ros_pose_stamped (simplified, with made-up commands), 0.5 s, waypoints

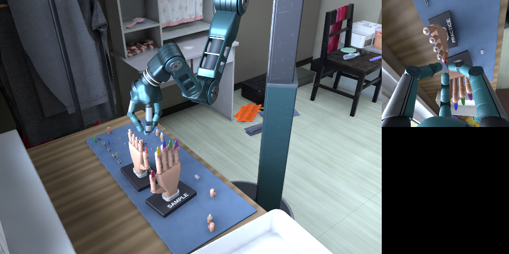R 296 428 223, 8 15 -98, -100 4 -7, 16, tips 0 -16 152, 14 8 152, -14 8 152. Base. Camera -41 1267 783, 19 -82 -53, -98 -20 -4
pose: {position: {x: 0.2957, y: 0.4282, z: 0.2227}, orientation: {x: -0.693, y: 0.716, z: 0.028, w: 0.082}}
gripper: {position: 0.0158}
thumb: {thumb_x: 0.0000, thumb_y: -0.0161, thumb_z: 0.1517}
index: {index_x: 0.0141, index_y: 0.0082, index_z: 0.1518}
middle: {middle_x: -0.0140, middle_y: 0.0081, middle_z: 0.1518}
base: {forward: 0.0000, left: 0.0000, turn_left: 0.000}

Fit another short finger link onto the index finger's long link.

pose: {position: {x: 0.1565, y: 0.4192, z: 0.2168}, orientation: {x: -0.785, y: 0.602, z: 0.067, w: 0.129}}
gripper: {position: 0.0195}
thumb: {thumb_x: 0.0000, thumb_y: -0.0181, thumb_z: 0.1522}
index: {index_x: 0.0148, index_y: 0.0089, index_z: 0.1519}
middle: {middle_x: -0.0159, middle_y: 0.0089, middle_z: 0.1525}
base: {forward: -0.0001, left: 0.0000, turn_left: 0.000}
